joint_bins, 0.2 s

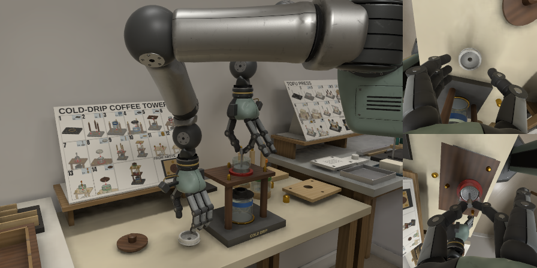R joints 114 4 -107 111 -68 17 19, 405 41 250, 0 -1 -100, -100 4 0, 8, tips 0 -14 144, 23 89 140, 0 12 146, -23 90 139. L joints 94 37 -123 106 -60 -4 -35, 475 207 72, 0 -1 -100, 98 -21 0, 70, tips 0 45 145, 23 -43 146, 0 -43 147, -23 -43 146. Torso joints 806. Base. Camera -13 815 466, 58 -79 -20, -81 -59 -1

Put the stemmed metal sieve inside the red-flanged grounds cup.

126 128 127 128 129 126 128 0 128 128 128 128 128 128 128 128 128 128 128 128 128 128 128 128 128 128 128 144 128 128 128 128 128 128 128 128 128 128 128 128 128 128 128 128
